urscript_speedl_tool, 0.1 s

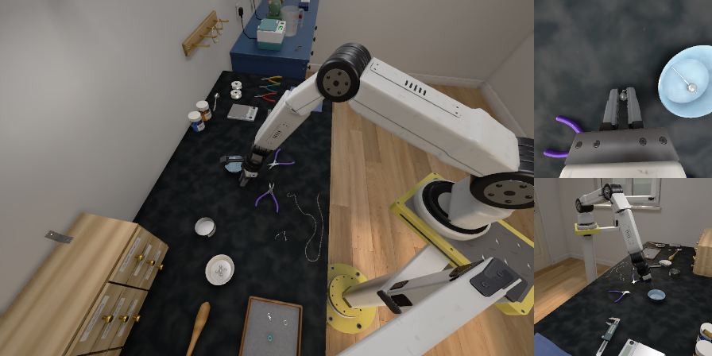R -95 660 432, -41 91 -11, -27 0 96, 11. Camera 1435, 0 83 56, 100 0 0

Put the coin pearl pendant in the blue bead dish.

speedl(in_tool([0.060, 0.000, -0.126, 0.00, 0.00, 0.00]), a=5)
rq_move(219)
